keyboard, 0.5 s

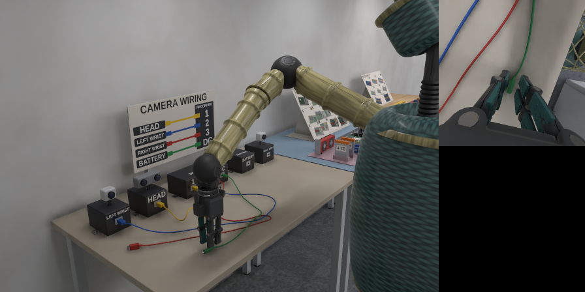R -45 622 1030, 1 100 -1, 66 -1 -75, 23. Base. Camera 1485, -1 30 95, 100 3 0

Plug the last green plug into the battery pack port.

> f20 s1 e1
